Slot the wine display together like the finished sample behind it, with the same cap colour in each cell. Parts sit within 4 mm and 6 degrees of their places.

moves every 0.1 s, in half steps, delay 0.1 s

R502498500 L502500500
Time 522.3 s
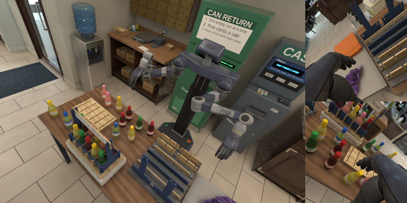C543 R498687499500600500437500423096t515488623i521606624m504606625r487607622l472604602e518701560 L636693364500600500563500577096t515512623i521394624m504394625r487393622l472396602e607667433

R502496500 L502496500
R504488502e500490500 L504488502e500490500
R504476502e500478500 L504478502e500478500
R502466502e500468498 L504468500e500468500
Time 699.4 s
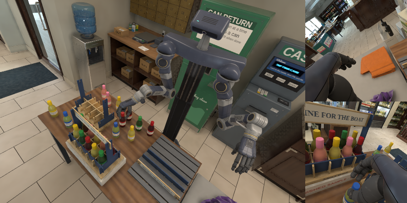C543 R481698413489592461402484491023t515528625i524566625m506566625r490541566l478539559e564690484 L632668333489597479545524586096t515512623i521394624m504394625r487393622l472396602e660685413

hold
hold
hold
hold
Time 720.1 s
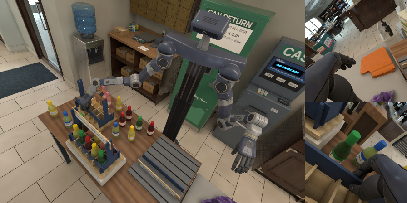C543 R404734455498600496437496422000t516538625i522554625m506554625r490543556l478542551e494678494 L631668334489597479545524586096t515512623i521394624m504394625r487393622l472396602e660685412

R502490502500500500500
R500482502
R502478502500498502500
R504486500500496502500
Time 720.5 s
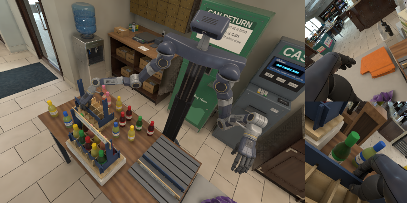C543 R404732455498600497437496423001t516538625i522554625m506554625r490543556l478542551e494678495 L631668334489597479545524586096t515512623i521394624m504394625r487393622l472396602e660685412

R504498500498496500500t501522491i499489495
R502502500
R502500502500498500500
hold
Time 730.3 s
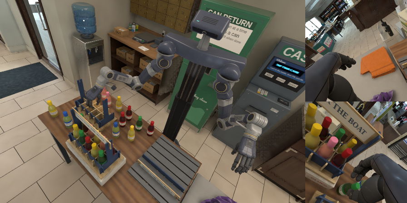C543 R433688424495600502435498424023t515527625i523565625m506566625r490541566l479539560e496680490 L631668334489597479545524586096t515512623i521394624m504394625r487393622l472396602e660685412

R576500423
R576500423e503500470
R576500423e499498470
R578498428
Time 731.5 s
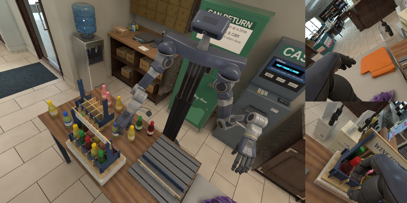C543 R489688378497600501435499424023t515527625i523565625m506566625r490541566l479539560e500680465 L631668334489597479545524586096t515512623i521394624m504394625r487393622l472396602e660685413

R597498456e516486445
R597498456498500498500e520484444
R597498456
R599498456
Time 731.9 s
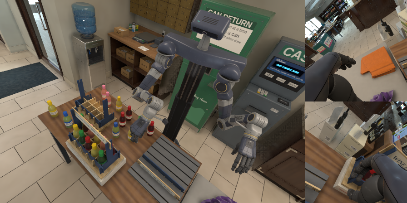C543 R511688367498600501435499424023t515527625i523565625m506566625r490541566l479539560e504677453 L631668334489597479545524586096t515512623i521394624m504394625r487393622l472396602e660685413

R599500458
R597504458
R595512457498498498500
R591526459e543480456
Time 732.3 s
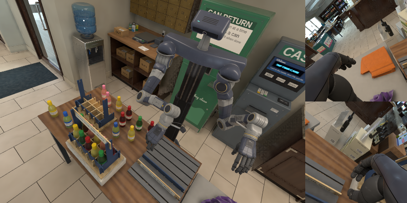C543 R533689356498600501435499424023t515527625i523565625m506566625r490541566l479539560e513672439 L631668334489597479545524586096t515512623i521394624m504394625r487393622l472396602e660685413

R584544464e544484466
R569566471
R553584477
R533598487498500498500
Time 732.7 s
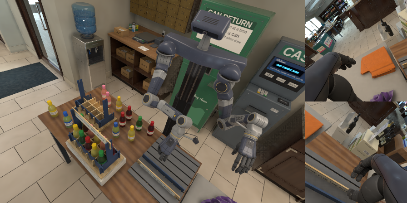C543 R551701348498600501436500423023t515527625i523565625m506566625r490541566l479539560e523669432 L631668333489597479545524586096t515512623i521394624m504394625r487393622l472396602e660685413

R517604496
R504602500
R500594504
R497572506498498498500
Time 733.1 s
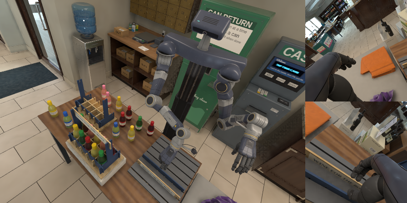C543 R554724346499600501436500423023t515527625i523565625m506566625r490541566l479539560e529672434 L631668334489597479545524586096t515512623i521394624m504394625r487393622l472396602e660685413

R498548504
R498524504
hold
hold
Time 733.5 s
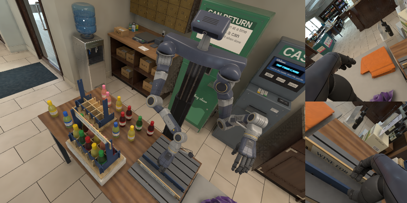C543 R554733347500600500436500423023t515527625i523565625m506566625r490541566l479539560e531674435 L631668334489597479545524586096t515512623i521394624m504394625r487393622l472396602e660685413

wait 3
R496498504
Re494496495
hold
hold
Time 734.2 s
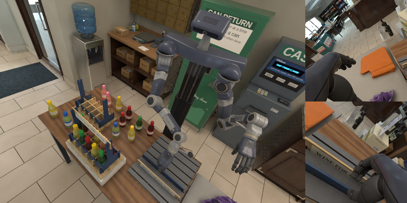C543 R554733347500600500436500423023t515527625i523565625m506566625r490541566l479539560e530674436 L631668334489597479545524586096t515512623i521394624m504394625r487393622l472396602e660685413

hold
R500516504
R502534504
R502542504498502500500
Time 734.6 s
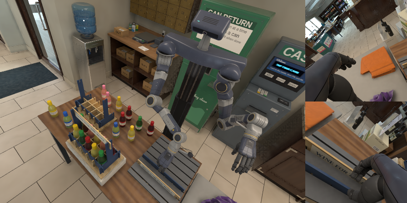C543 R554735347500600500436500423023t515527625i523565625m506566625r490541566l479539560e530674435 L631668334489597479545524586096t515512623i521394624m504394625r487393622l472396602e660685413

R500544502
R500540502
R498530502
R500516502
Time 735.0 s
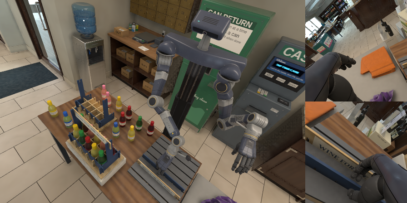C543 R554744347500600500436500423023t515527625i523565625m506566625r490541566l479539560e533674435 L631668334489597479545524586096t515512623i521394624m504394625r487393622l472396602e660685413

hold
hold
hold
Rt500507500i501496500m500495500
hold
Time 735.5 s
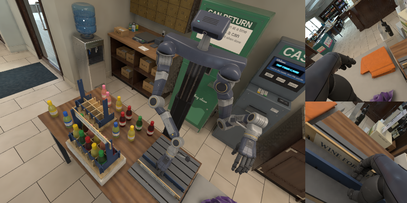C543 R554747347500600499436500423023t515527625i523565625m506566625r490541566l479539560e534674435 L631668334489597479545524586096t515512623i521394624m504394625r487393622l472396602e660685413

Ri500496500m500495500
Rt500506500i500495500m500495500
Rt500506500i500495500m500495500
Rt500506500i500495500m500495500
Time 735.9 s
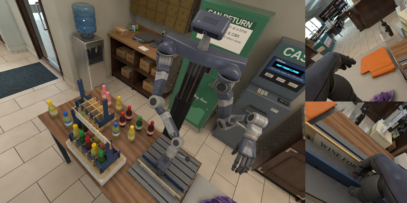C543 R554747347500600499436500423011t515535625i524561625m506560626r490541566l479539560e534674435 L631668334489597479545524586096t515512623i521394624m504394625r487393622l472396602e660685413

Rt500506500i500495500m500494500
Rt500502499i500495500m500499499
Rt501508497i499498499m500497498
R498500504t502516494i498495497m499494496r500500498l500500498
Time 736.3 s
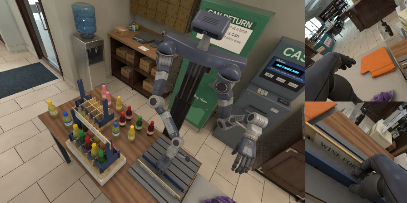C543 R554747347500600499436499423003t515538626i524556626m507556626r490541566l479539560e534674435 L631668334489597479545524586096t515512623i521394624m504394625r487393622l472396602e660685413

R498496504t503524491i498492496m499490496r500500497
R500486504t503524490i498490496m499489495l501500497
R500470502r500500497
R500450502r500500497l501500498
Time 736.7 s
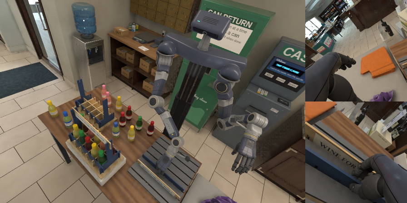C543 R554746347500600500436500423001t515540625i524556625m506556626r490541563l479539557e534674435 L631668333489597479545524586096t515512623i521394624m504394625r487393622l472396602e660685413

R500442502l500500498
R500448502t502522491r500500497l500500498
R500464502
Rr499500497l500501498
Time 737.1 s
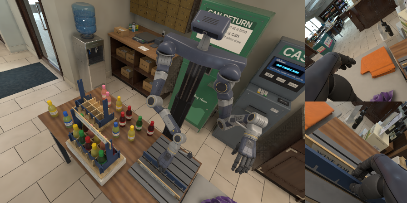C543 R554735347500600499436499423001t515541624i524556625m506556626r491540561l479539555e531675436 L631668334489597479545524586096t515512623i521394624m504394625r487393622l472396602e660685413

R498496502
R498498504
Rr500501498l500501498
hold
R500482502
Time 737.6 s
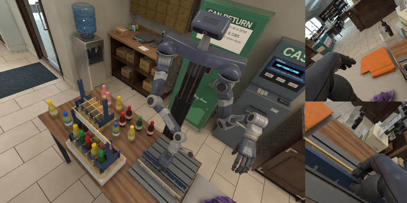C543 R554733347500600499436500423001t515541625i524556625m506556626r490541558l478541552e530675436 L631668333489597479545524586096t515512623i521394624m504394625r487393622l472396602e660685413

R500454502r500502499l500501499e489490491
R500426502e483486488
R500406504
R500394504
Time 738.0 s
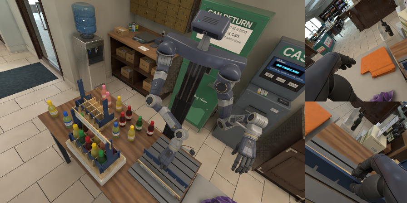C543 R554726347500600499436499423001t515541625i524556625m506556626r490542556l478542551e528673435 L631668334489597479545524586096t515512623i521394624m504394625r487393622l472396602e660685413

R500392504
R500392504
R497392506e491462469
R491392511
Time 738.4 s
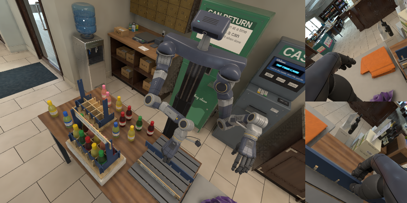C543 R554703347500600499436499423001t515541624i524556625m506556626r490543556l478542551e526669431 L631668334489597479545524586096t515512623i521394624m504394625r487393622l472396602e660685413

R480396522500500502500
R466406535
R451420549
R439438562
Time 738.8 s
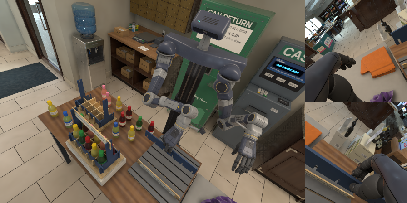C543 R551680350499600499436498423001t515541624i524556625m506556626r490543556l478542551e522662427 L631668333489597479545524586096t515512623i521394624m504394625r487393622l472396602e660685413

R430460571e449512529
R424478575
R424492579
R424498579e450528559
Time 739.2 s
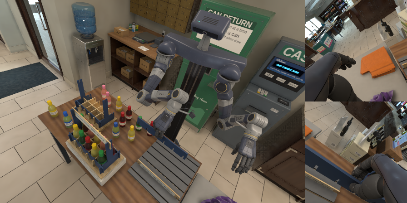C543 R537668363499600498436498423001t515541624i524556625m506556626r490543556l478542551e512665433 L631668334489597479545524586096t515512623i521394624m504394625r487393622l472396602e660685413

R422500578e429510565
R422500578502500502500e426502571
R422500578e446510577
R424500579e466522579
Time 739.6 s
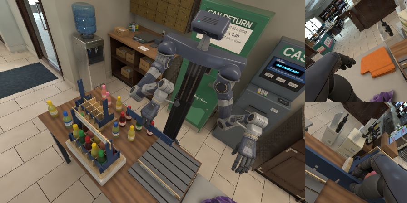C543 R520668380499600498436498423001t515541624i524556625m506556626r490543556l478542551e498669448 L631668334489597479545524586096t515512623i521394624m504394625r487393622l472396602e660685412

R426498579e478526580
R426498577e488524581
R424498577e494522580
R424498577e500522576
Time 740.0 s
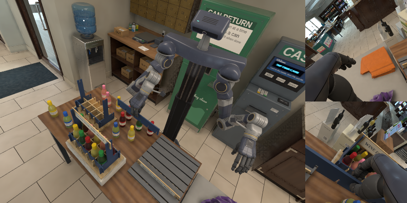C543 R501668399498600499436498423001t515541624i524556625m506556626r490543556l478542551e493674466 L631668334489597479545524586096t515512623i521394624m504394625r487393622l472396602e660685413

R424500577e508520575
R424498577e513520570
R426498577500500502500e516516564
R428498579
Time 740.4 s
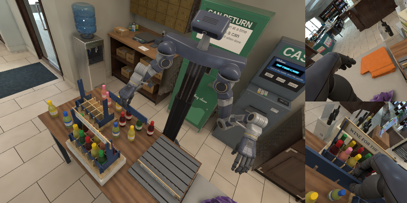C543 R483668416498600499436498423001t515541624i524556625m506556626r490543556l478542551e494679483 L631668334489597479545524586096t515512623i521394624m504394625r487393622l472396602e660685413

R428498579
R428500579
R426500579t502521492i498489496m499488494
R428498579
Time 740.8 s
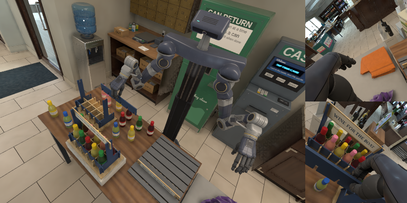C543 R469668431498600498436497423001t515541624i524556625m506556626r490543556l478542551e498681494 L631668334489597479545524586096t515512623i521394624m504394625r487393622l472396602e660685412

R428498579e500492538
R427498581500500502500e496488538
R429498581e495488534
R432504579e493486529
